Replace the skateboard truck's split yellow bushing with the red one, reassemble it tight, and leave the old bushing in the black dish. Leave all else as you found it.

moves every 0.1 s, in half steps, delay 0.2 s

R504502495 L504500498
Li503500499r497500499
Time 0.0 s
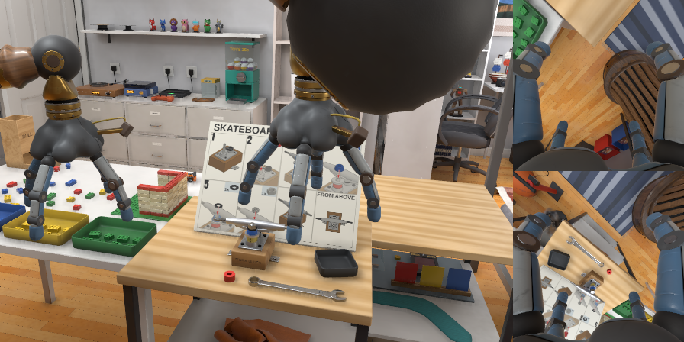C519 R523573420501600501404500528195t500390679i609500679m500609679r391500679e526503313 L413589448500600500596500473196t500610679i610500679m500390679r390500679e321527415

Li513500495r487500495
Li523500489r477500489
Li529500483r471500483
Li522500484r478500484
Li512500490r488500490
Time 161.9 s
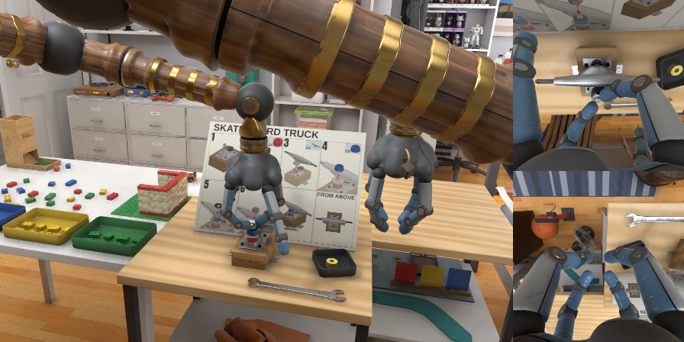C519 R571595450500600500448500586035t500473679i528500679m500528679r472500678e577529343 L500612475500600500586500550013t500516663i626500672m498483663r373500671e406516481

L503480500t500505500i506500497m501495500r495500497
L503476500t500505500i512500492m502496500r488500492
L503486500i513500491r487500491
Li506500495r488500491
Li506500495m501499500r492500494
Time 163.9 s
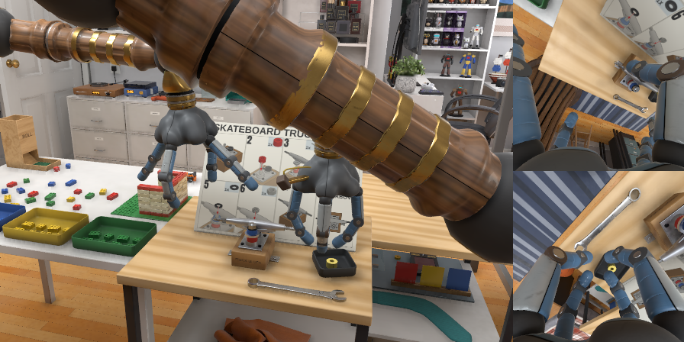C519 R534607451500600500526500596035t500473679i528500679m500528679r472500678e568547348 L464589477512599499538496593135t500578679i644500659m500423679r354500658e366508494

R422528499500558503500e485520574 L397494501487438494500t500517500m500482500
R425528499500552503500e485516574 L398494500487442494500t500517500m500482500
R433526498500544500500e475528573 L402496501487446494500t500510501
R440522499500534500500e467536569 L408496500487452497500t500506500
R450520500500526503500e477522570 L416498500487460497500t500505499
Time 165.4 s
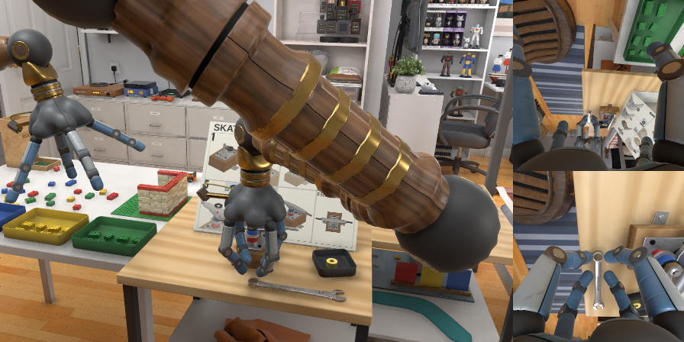C519 R501621451500600500585500553035t500473679i528500679m500528679r472500678e561558360 L405585478528596496443520580196t500610679i644500659m500390679r354500658e290520469

R501504498
hold
L501500498
hold
hold
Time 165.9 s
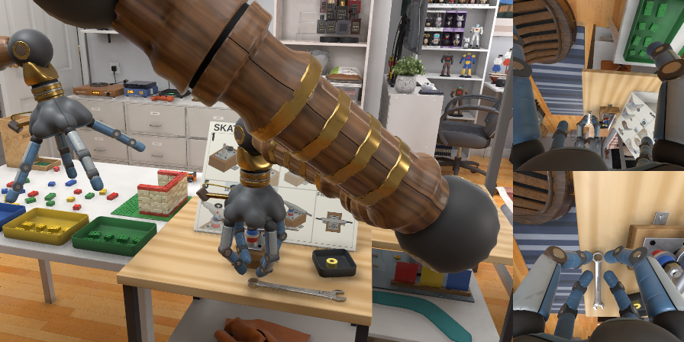C519 R501621451500600500585500553035t500473679i528500679m500528679r472500678e561558360 L405585478527596496443519580196t500610679i644500659m500390679r354500658e290520469

hold
R504512498
R504520498
R504524498
R504526498
R504528498
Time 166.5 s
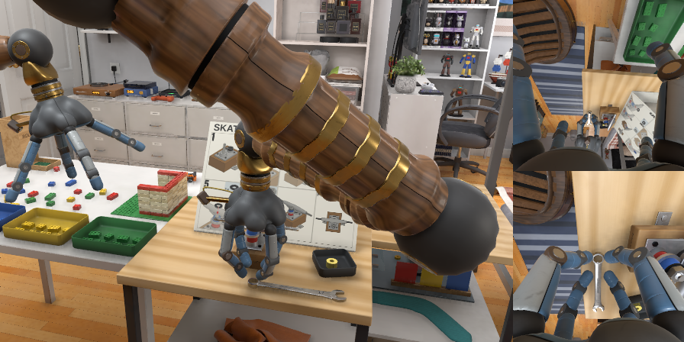C519 R501624451500600500585500553035t500473679i528500679m500528679r472500678e561558359 L405585478527596496443519580196t500610679i644500659m500390679r354500658e290520469

R503526497
R503522497
R504516498
R503510500
hold
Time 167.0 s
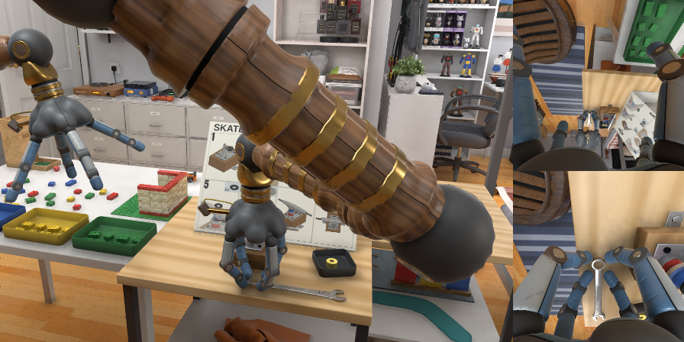C519 R502630451500600500585500553035t500473679i528500679m500528679r472500678e559560358 L405585478527596496443519580196t500610679i644500659m500390679r354500658e290520469

hold
Rt500503500i498500500m500498500r502500500
Rt500505500i495500500m500495500r504500500
hold
Rt500505500i495500500m500495500r504500500
Rt500505500i495500500m500495500r504500500
Rt500499500i495500500m500495500r504500500
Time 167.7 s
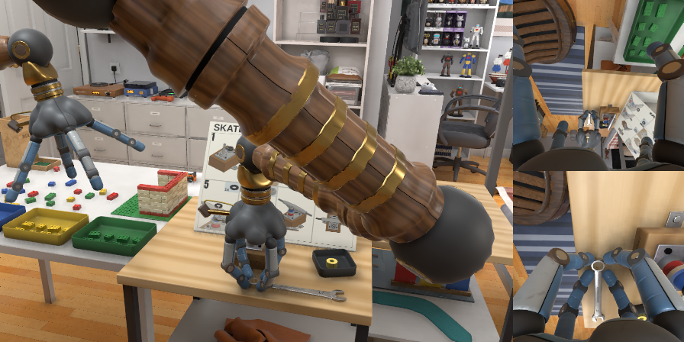C519 R502630451500600500585500553027t500477679i524500679m500524679r475500679e559560358 L405585478527596496443519580196t500610679i644500659m500390679r354500658e290520469

Rt500499500i495500500m501500500r505500500
Rt500503499i498500499m500497499r501500499
R501504498t500506498i495500497m500495497r504500497
R492504501
R479504503
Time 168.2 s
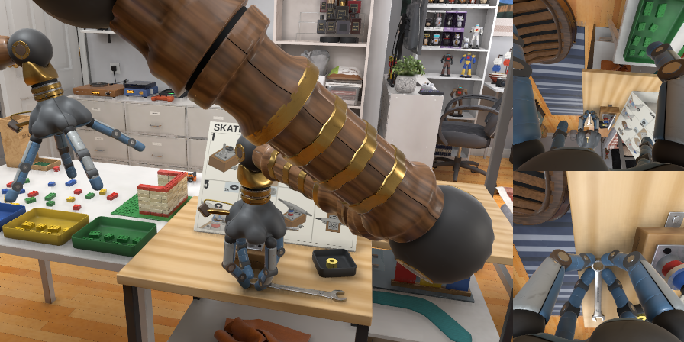C519 R501630451500600500585500553021t500480679i520500680m500521679r479500679e559560358 L405585478527596496443519580196t500610679i644500659m500390679r354500658e290520469

R469504505
R466502506e478514566
R465502501e477514564
R464504496502496501500e474516562
R469504490502488501500
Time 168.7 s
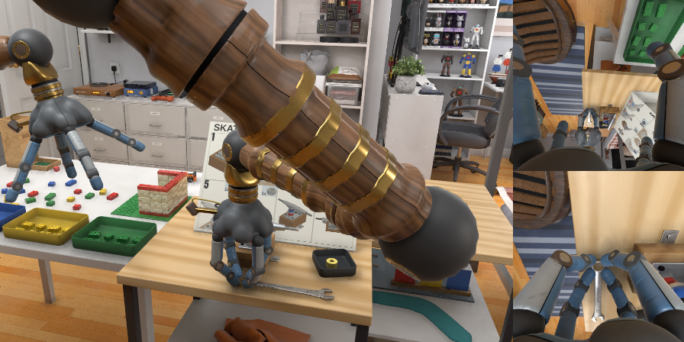C519 R494630453500600500585500553020t500481679i519500678m500520679r479500678e557562362 L405585478527596496443519580196t500610679i644500659m500390679r354500658e290520469

R476504485500478500500
R486504486500472500500
R495504488499470502500
R498504487499468502500
R499504489502466501500
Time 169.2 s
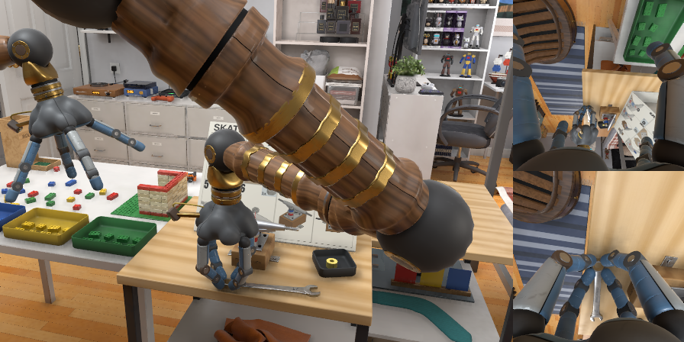C519 R487630450500600500574499567019t500481679i519500678m499520678r479499678e557561365 L405585478527596496443519580196t500610679i644500659m500390679r354500658e290520469

R500504487502466501500i497501499m501495498r503501499
R502504486499466502500e502482557
R503504484499466502500e502480559
R505504485500468500500
R506504484500468500500
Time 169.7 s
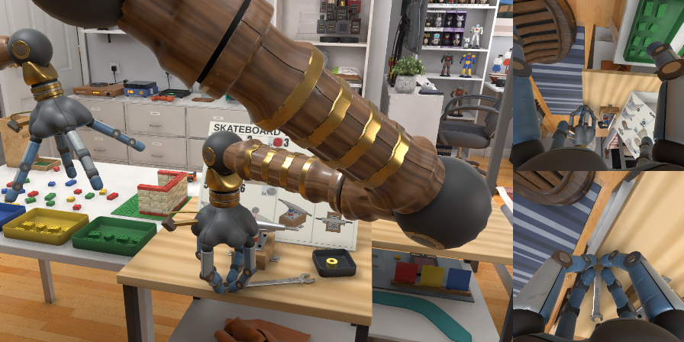C519 R486630447500600500549500587019t500481678i519500679m500521679r479500678e562555367 L405585478527596496443519580196t500610679i644500659m500390679r354500658e290520469

R506504484500468500500
R507504480499470502500
R508504478499470502500
R511504475500474500500
R513504469500478500500
